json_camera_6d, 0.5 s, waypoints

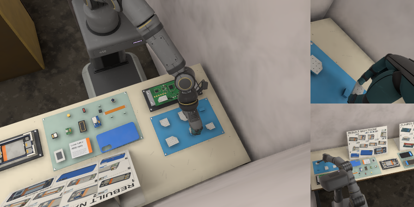R 138 91 863, 0 43 90, 32 86 -40, 12, tips 12 22 105, 13 56 105, 6 37 54. Base. Camera 879, 4 -38 -93
{"arm": {"position": [0.138, 0.091, 0.863], "rotation": [0.948, -0.287, 0.137, 0.318, 0.857, -0.405], "gripper": 0.012, "thumb": [0.012, 0.022, 0.105], "index": [0.013, 0.056, 0.105], "middle": [0.006, 0.037, 0.054]}, "base": [0.000, 0.000, 0.000]}

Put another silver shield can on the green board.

{"arm": {"position": [0.109, 0.048, 0.854], "rotation": [0.951, 0.081, -0.299, -0.247, 0.781, -0.574], "gripper": 0.000, "thumb": [0.013, 0.030, 0.103], "index": [0.014, 0.048, 0.104], "middle": [0.006, 0.037, 0.054]}, "base": [0.000, 0.000, 0.000]}
